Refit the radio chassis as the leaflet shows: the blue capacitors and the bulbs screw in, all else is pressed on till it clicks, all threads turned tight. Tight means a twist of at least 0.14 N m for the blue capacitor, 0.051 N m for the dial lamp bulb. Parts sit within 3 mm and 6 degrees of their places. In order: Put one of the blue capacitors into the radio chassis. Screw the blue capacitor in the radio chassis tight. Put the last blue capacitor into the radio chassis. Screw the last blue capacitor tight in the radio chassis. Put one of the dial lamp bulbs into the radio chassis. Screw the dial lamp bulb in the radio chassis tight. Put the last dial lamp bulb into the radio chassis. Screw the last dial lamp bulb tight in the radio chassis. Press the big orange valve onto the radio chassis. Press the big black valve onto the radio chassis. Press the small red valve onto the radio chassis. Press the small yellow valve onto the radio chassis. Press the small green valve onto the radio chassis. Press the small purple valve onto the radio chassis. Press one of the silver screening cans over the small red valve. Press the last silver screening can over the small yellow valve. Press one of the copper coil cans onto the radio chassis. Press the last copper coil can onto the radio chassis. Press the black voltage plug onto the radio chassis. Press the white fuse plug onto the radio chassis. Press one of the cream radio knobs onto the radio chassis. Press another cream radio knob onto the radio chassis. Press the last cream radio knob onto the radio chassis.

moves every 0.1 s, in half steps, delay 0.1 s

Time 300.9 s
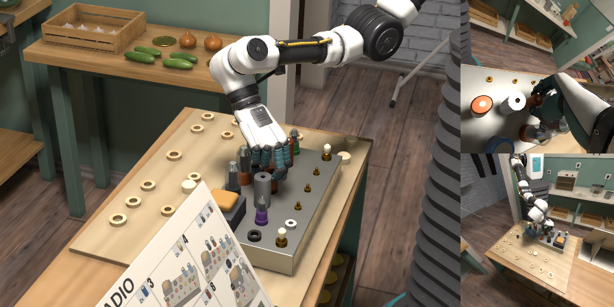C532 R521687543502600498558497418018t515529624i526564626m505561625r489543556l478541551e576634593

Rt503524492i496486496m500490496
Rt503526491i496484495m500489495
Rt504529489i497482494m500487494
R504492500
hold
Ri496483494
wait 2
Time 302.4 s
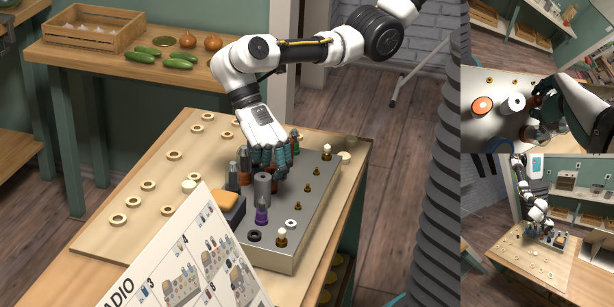C532 R521687543502600497558497419028t514524624i525568626m505566625r489543556l478541551e576634593

Rr500499503
R503492499t500502500r500500506
R503484499r500499505l500500502
R503472504
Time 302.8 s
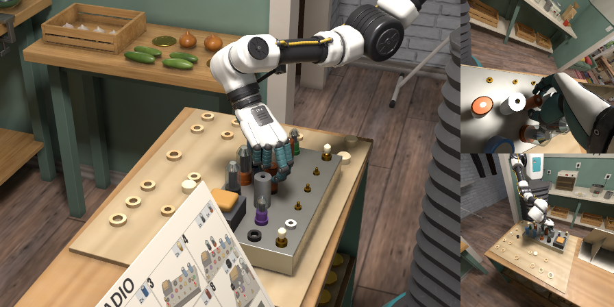C532 R521686543502600498558497419034t515522624i524571625m506571625r490540563l479539556e576634593

R503458508500504500500r500500502l500500502
R501450525500516500500
R500448547502532501500l501500502
R498454573502546501500
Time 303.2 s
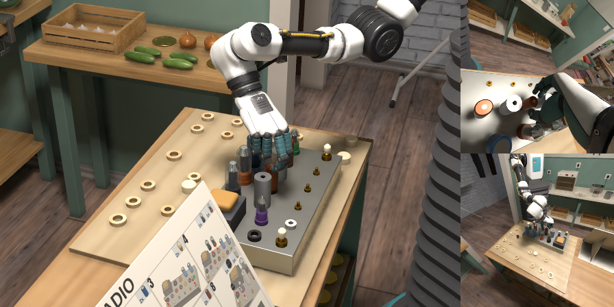C532 R521679546501600497552497415033t515523624i524571625m506571625r490540566l478539558e577639599

R496462590500558500500
R495474601500566500500
R496484604500568500500
R496492604503568499500
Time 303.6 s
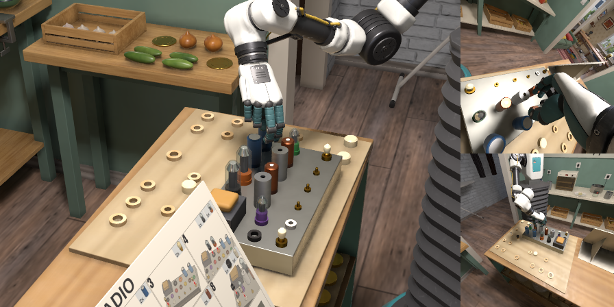C532 R520673561500600498522498402033t515523624i524571625m506571625r490540566l479539559e581646616

R496496604501568498500
R496504604501568498500
R496514604502568501500
R495532601502566501500
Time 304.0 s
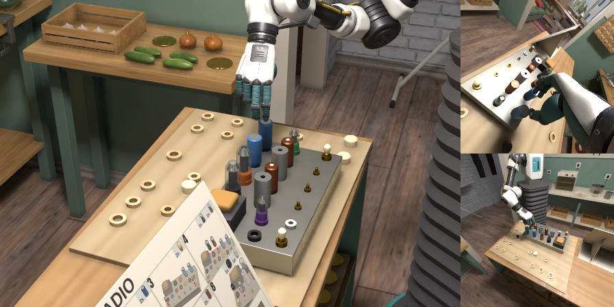C532 R518673584500600499470499404033t515523624i524571625m506571625r490540566l479539559e589646652

R495550592500562500500
R496566577501552498500
R498576555501538498500
R499574533502522501500
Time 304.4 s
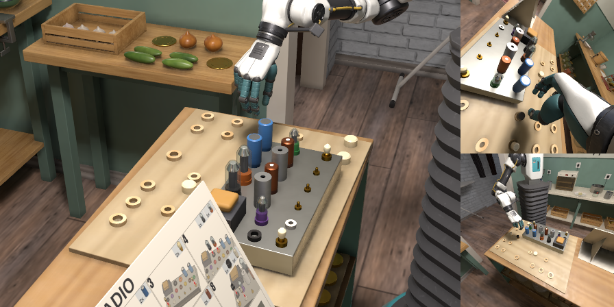C532 R517683602500600500436500423033t515523624i524571625m506571625r490540566l479539559e598643666

R499566515502512501500
R499550506502506501500
R502534501
R503518499
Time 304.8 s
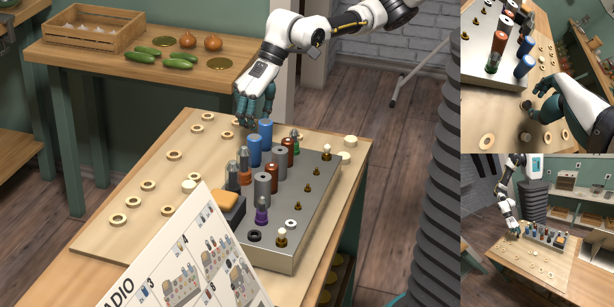C532 R517695605500600500430500428033t515523624i524571625m506571625r490540566l479539559e602647663

R501506498
R501500498
hold
hold
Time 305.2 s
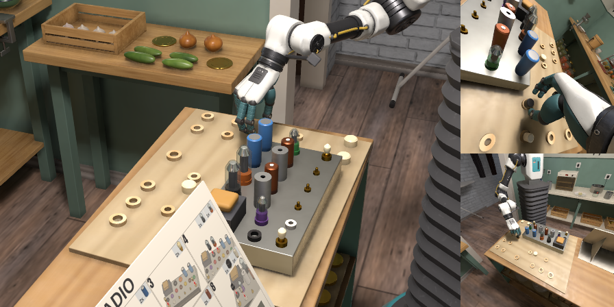C532 R517697605500600500430500428033t515523624i524571625m506571625r490540566l479539559e602648662

hold
hold
R499498497
hold
hold
R502496496
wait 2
R500504500
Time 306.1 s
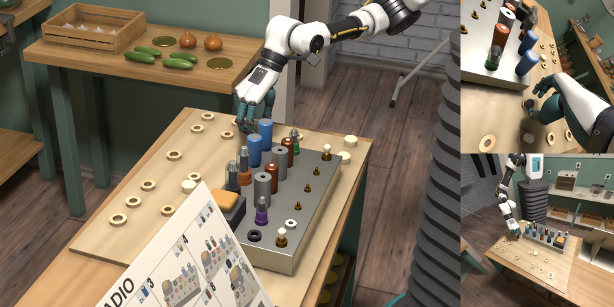C532 R517697605500600500430500428033t515523624i524571625m506571625r490540566l479539559e602648662

R498510499
R496518498
R496522498
R498526499500502500500
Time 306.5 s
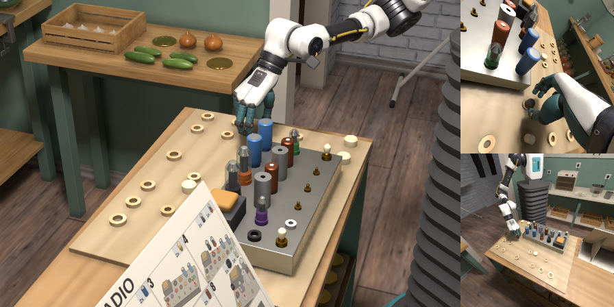C532 R516700605500600500430500428033t515523624i524571625m506571625r490540566l479539559e603650660

R501524498t500505500i500496500m501495500
R503518499
R503510499t500505500i500496500m500495500
R503504499t500504500i499496500m500495500
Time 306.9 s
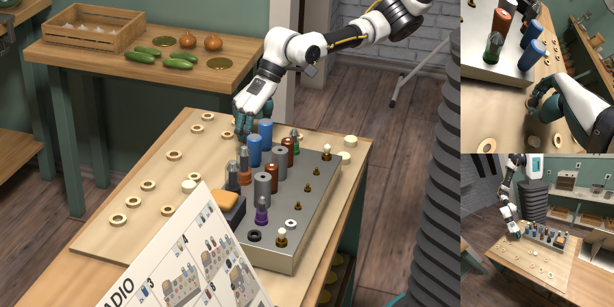C532 R516705605500600500430500429027t515526624i524568625m507567625r490540566l479539559e603651658

R501500498t500504500i500496500m500495500
Rt500504500i500496500m500495500
Rt500499500i500496500m499500500
Ri500496500m500501500
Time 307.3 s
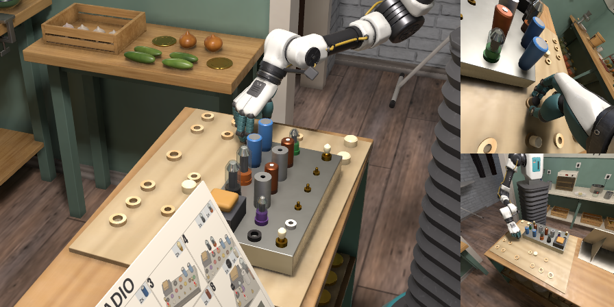C532 R516705605500600500430500429019t515529625i524564625m507563626r490540566l479539559e604651657

Rt500506499i499499500m500497499
Rt501514497i499497499m500494498r500500498l500501498
R501494498t501511497i499499499m500495498r500500497l501500497
R501486498t501510497i499496498m500495498
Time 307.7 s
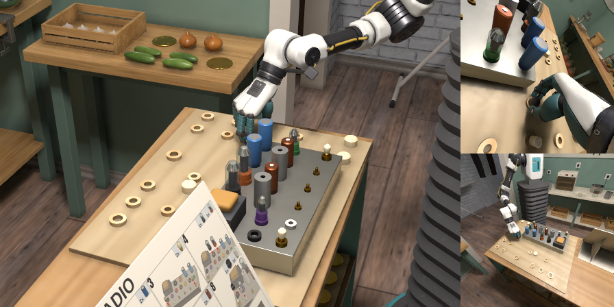C532 R516705605500600500430500429017t515531625i524564626m506562625r490540565l479539558e604651657

R501472498t501511497i499495498m500494498r500500497l501500498
R501458498t501512497i499494499r500500497l500500498
R502442496i499494499m499493498l500500498
R502428492r500500497l500500498
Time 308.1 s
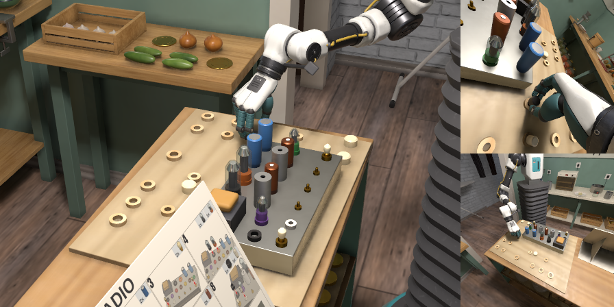C532 R516701605500600500430500429017t515531624i523564625m506562625r490540562l479539556e603650659

R500414482m500493497l500501498
R499402470t500513496i499494498r500501497l500501498
R500394448l500501498
R499396423t500514496r500501498
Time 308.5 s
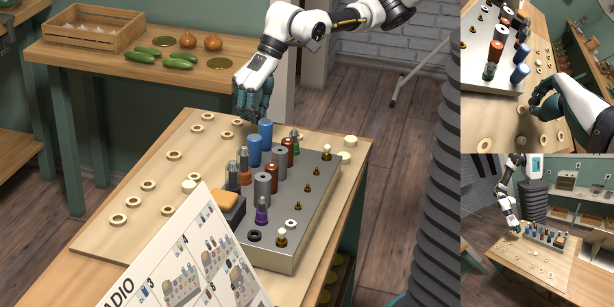C532 R516686602500600500430500429016t515531624i523563625m506561625r490540559l479540553e599645663

R496412399t500515495i499493498m499492497l500501499
R495430378t500516495r499501499l500501499
R494454367
R495476360t501516495i499492497m500492496r500501499
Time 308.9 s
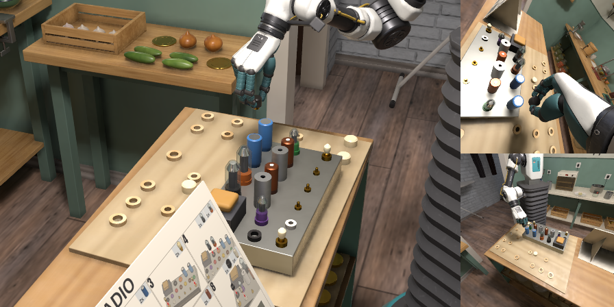C532 R515668581500600500429500429016t515531624i523563625m506562625r490541557l478541551e592654631

R495492360r500502499
R498504360
R498510360
R498514360
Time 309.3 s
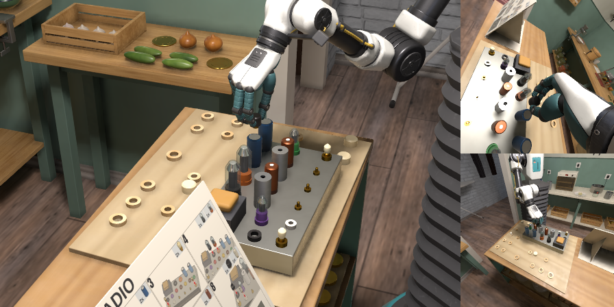C532 R514667554501600500430501429016t515531624i523563625m506561625r490543556l478542551e595652599

R497516361499500502500
R496518363
R496524372
R497530384
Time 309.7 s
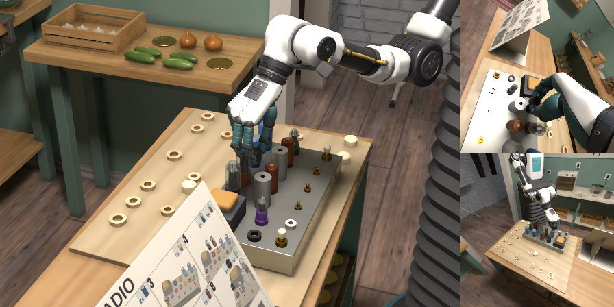C532 R513671527501600500430501429016t515531624i523563625m506561625r490543556l478542551e595642579

R498540404
R498550425
R499556450
R499554470
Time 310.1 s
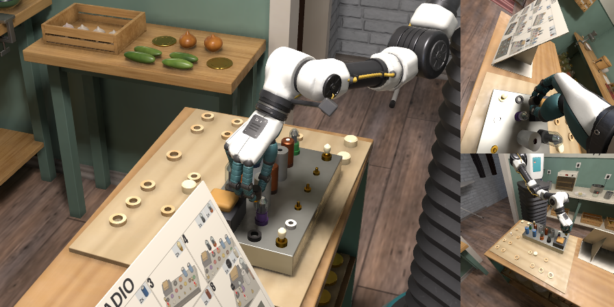C532 R512679509501600501430501428016t515531624i523563625m506561625r490543556l478542551e593633571

R499544488
R501532498
R502518501
R502508501
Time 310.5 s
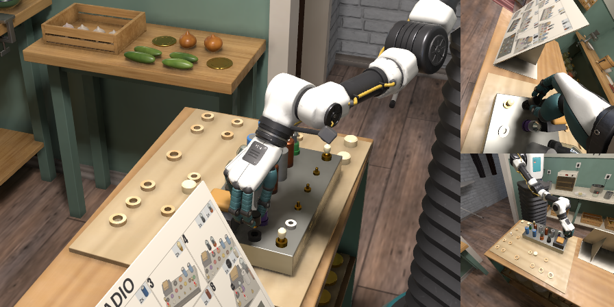C532 R512687506500600500430500429016t515531624i523563625m506561625r490543556l478542551e592632570

hold
hold
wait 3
R504496502
hold
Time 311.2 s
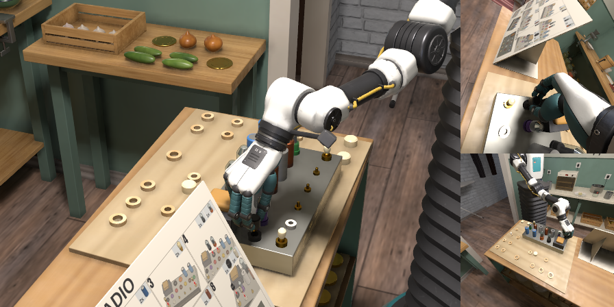C532 R512688506500600500430500429016t515531624i523563625m506561625r490543556l478542551e592632570

R504496502
Rt500516495i499493498m500492497
hold
hold
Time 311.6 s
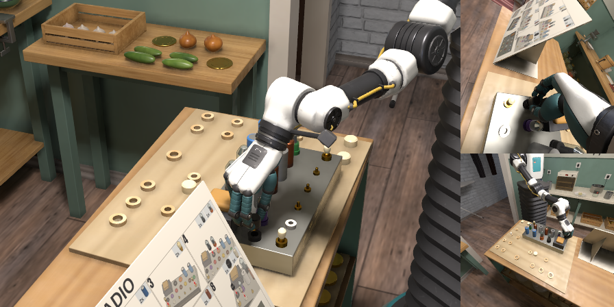C532 R512688506500600500430500429016t515531624i523563625m506561625r490543556l478542551e592632571

R504504502t501523492i499489497m499488495
R505510503t502526490i498487496m499487494
R505516503502500501500t502527490m499486494
R504512500m500486494
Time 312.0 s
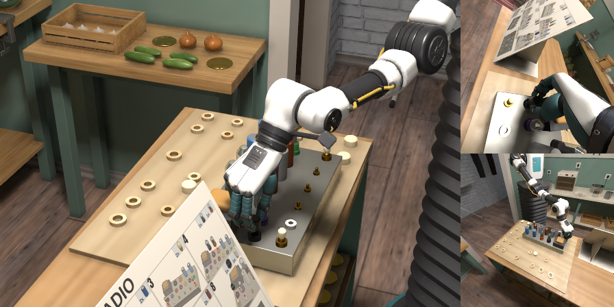C532 R512690507500600500430500429015t514532624i524563625m505561625r490543556l478542551e593633571

R503510499
R503510499i498487495
R504514500
R504516502
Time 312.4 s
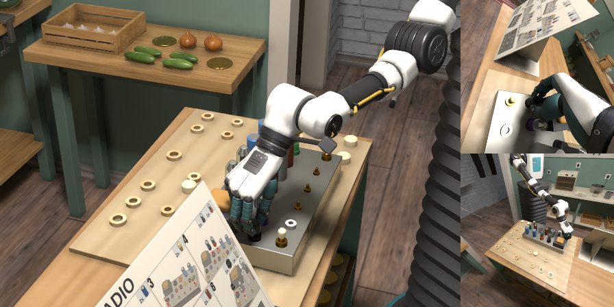C532 R512692506499600500430500429015t514532624i524563625m506561625r490543556l478542551e592632571

R504520502
R504524502
R504528502
R504530502
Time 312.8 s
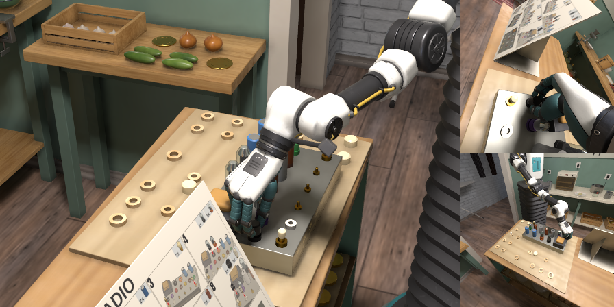C532 R512693506499600500430499429015t514531624i523562624m506561625r490543556l478542551e591631570

R504526502
Rt504528488i498488496
hold
hold
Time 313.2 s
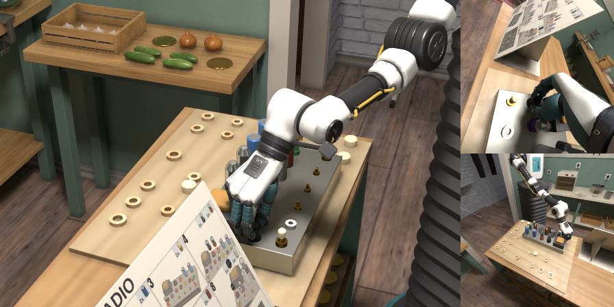C532 R512694506499600500430499429015t515531624i524562624m506560624r490543556l478542551e591631570

R504514505
R504506505
R504500502
R504494502
R504490502
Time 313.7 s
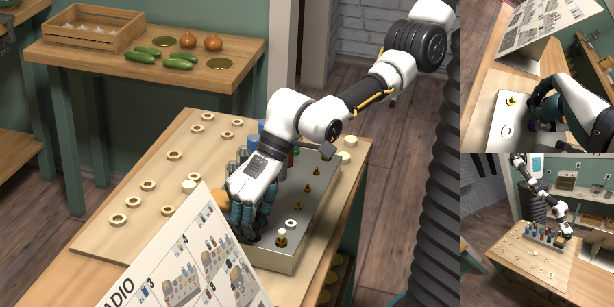C532 R512693506500600500430500429015t515531624i524562625m506560625r490543556l478542551e592632570

R504488502
hold
hold
hold
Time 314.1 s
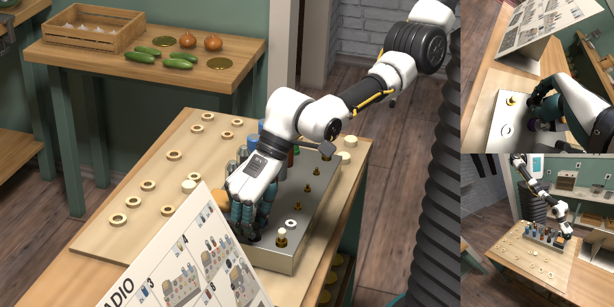C532 R512693506500600501430500429015t515532624i524563625m506561625r490543556l478542551e592633571

R504492502t502521493i498490497m500489495
Rt501507498i499496499m500496498
Rt500499500i500501500m500501500
Rt500497500i500503500m500503500
Rt500495500i500504500m500504500
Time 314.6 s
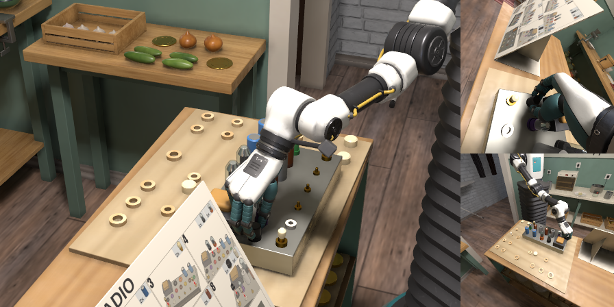C532 R513693507500600500430500429019t515530624i524566625m506564626r490543556l478542551e592633571

Rt500494500i500505499m500506499r500498503l500499504
Rt500496501i500504500r500499503l500499503
Ri500501500m500502500r500498506l501498506
Ri500499500r500499503l500499503
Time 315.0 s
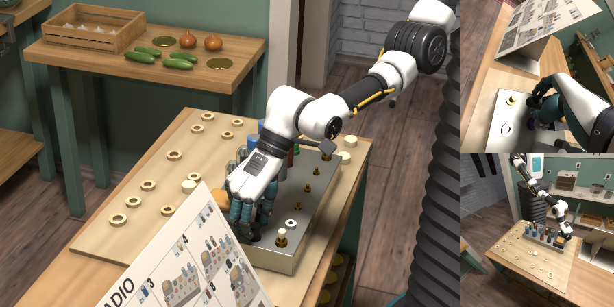C532 R512693507500600501430500429030t515525625i524570625m506569625r490542560l478540555e592633571

R503496499i500498500l500500503
Rr500500502l500500502
hold
Rr500500502
Rr500500502l501500501
R503492499r500500502
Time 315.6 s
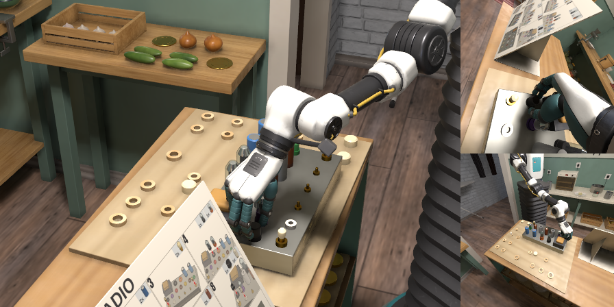C532 R512693507500600501430500429029t515525625i524568625m506569625r490541564l478539559e592633571

R503484499
R503470499r500499501
R504454502r500499501
R503438511500498500500t500505499m500498500
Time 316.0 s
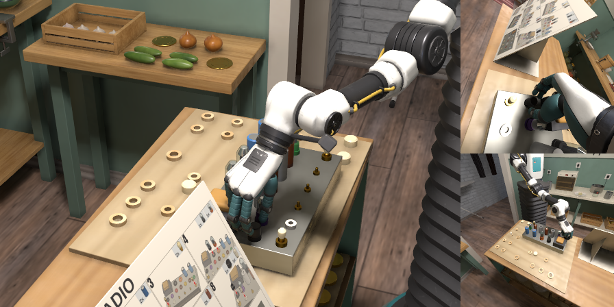C532 R512688507500600500430500429029t515525625i524568625m506569625r490540566l479539559e593633571

R505428525500494500500t501513497i499495499m500494498r500500499l500500499
R508428554500488500500t500505499i499499500m500498499r500501500l500499500
R511434584500482500500t501512497i499494499m500494498r500501498l500500499
R512450612500476500500t500499500i500500501m500500501r500500501l500500501
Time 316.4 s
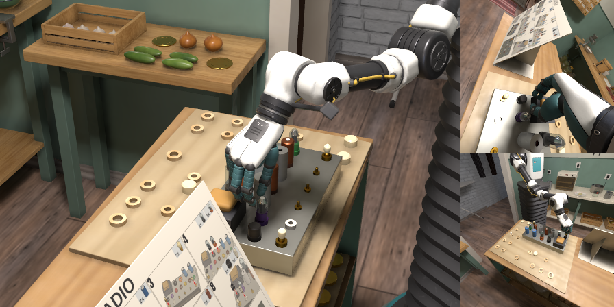C532 R513675516499600500435499424016t516534623i523566625m506564624r490541565l479539559e595639575

R513466628500472500500t501507498i500496499m500496499r500500498l500500499
R514480638501470498500t499491502i501501500m500503501r500500501l500500501
R515490641501468498500i501501500r500500501
R515496641501468498500
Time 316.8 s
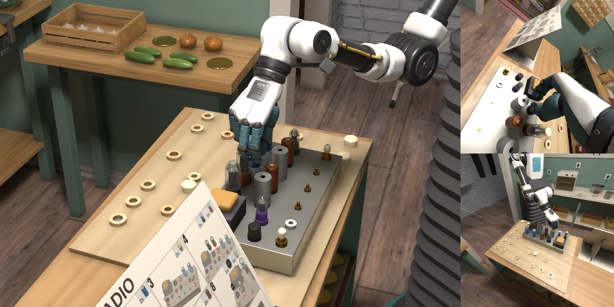C532 R515670538499600500448499415014t516534623i524564624m506563624r490541565l478539559e594647589

R515502641501468498500i500501501m500501501
R515506641501470498500
R515508641501470498500
R515512641501470498500
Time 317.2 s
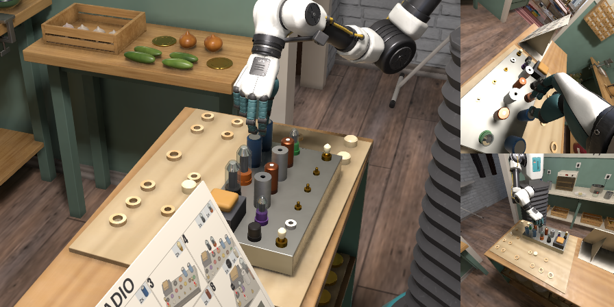C532 R518671565499600500467500406022t515528624i524565626m506566625r490540566l478539559e590653617

R514516638500470500500
R514522638500470500500
R514526638499470497500
R513532633499472497500
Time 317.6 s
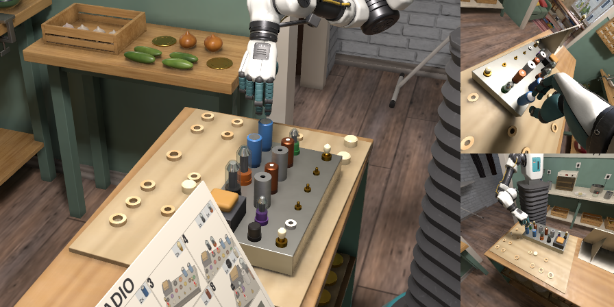C532 R520675592499600500487500401022t515528624i524565626m506565625r490540566l478539559e588644653

R512540625498474499500
R509548608500478500500
R509554588500482500500
R506556562501486498500
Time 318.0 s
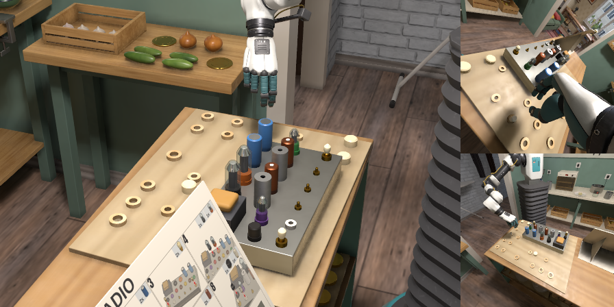C532 R522686617499600499505499400022t515528624i524565626m506565625r490540566l478539559e588625677

R504554540501490498500
R503544520
R503532508502498501500
R504518502
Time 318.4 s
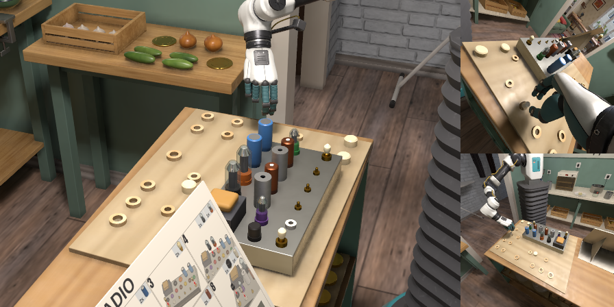C532 R523695623500600500510500400022t515528624i524565626m506565625r490540566l478539559e589629675

hold
hold
R500496500500500500500
hold
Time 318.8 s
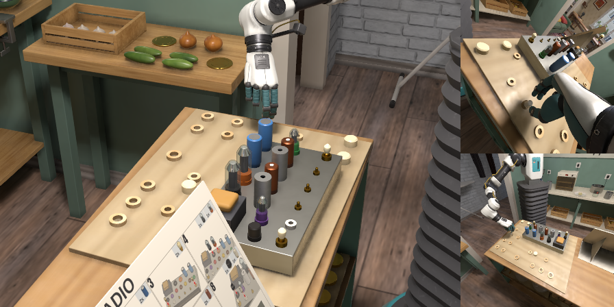C532 R523696623500600500510500400022t515528624i524565626m506565625r490540566l478539559e590630674

hold
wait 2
R500496496
hold
hold
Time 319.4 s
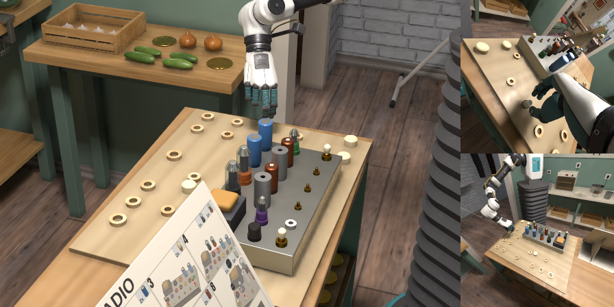C532 R522696623500600500510500400022t515528624i524565626m506565625r490540566l478539559e590630674

hold
R501504498
R501512498
R502520496
R504526497
